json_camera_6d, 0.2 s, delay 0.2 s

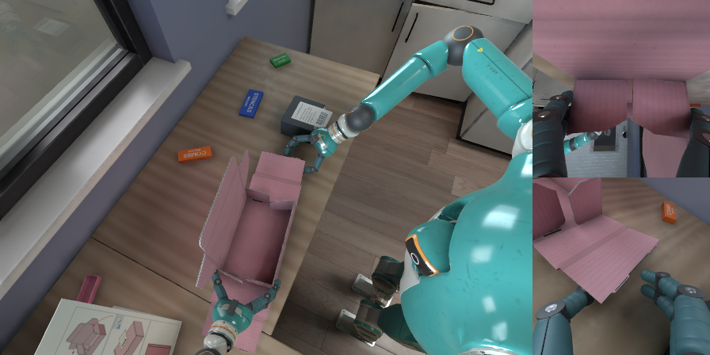R 90 -53 926, -72 47 52, -43 -88 21, 54, tips 0 -36 146, 12 35 147, -12 35 147. L -43 257 751, 30 -46 84, -94 -28 18, 126, tips 0 93 134, 12 -72 147, -12 -71 146. Base. Camera 824, -4 -47 -88
{"right": {"position": [0.090, -0.053, 0.926], "rotation": [-0.553, 0.071, -0.830, -0.427, -0.879, 0.209], "gripper": 0.054, "thumb": [0.000, -0.036, 0.146], "index": [0.012, 0.035, 0.147], "middle": [-0.012, 0.035, 0.147]}, "left": {"position": [-0.043, 0.257, 0.751], "rotation": [-0.153, 0.841, 0.518, -0.942, -0.283, 0.182], "gripper": 0.126, "thumb": [0.000, 0.093, 0.134], "index": [0.012, -0.072, 0.147], "middle": [-0.012, -0.071, 0.146]}, "base": [0.000, 0.000, 0.000]}

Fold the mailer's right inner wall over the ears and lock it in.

{"right": {"position": [0.089, -0.054, 0.925], "rotation": [-0.554, 0.071, -0.830, -0.427, -0.879, 0.210], "gripper": 0.054, "thumb": [0.000, -0.037, 0.146], "index": [0.012, 0.035, 0.147], "middle": [-0.012, 0.035, 0.147]}, "left": {"position": [-0.042, 0.260, 0.756], "rotation": [-0.161, 0.841, 0.517, -0.940, -0.291, 0.181], "gripper": 0.126, "thumb": [0.000, 0.072, 0.145], "index": [0.012, -0.051, 0.152], "middle": [-0.012, -0.056, 0.151]}, "base": [0.000, 0.000, 0.000]}
